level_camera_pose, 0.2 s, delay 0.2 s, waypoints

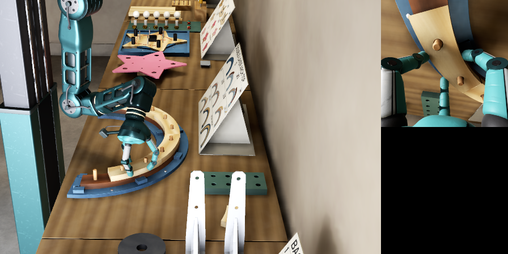R -150 886 1474, 5 100 -7, 41 5 91, 64, tips 0 -39 152, 37 22 152, -33 19 152. Base. Camera 1788, 1 45 89, 100 -2 0
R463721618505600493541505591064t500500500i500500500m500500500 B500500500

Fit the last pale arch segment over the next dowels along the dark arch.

R462722619506600492541504591067t500499500i501500500m499501500
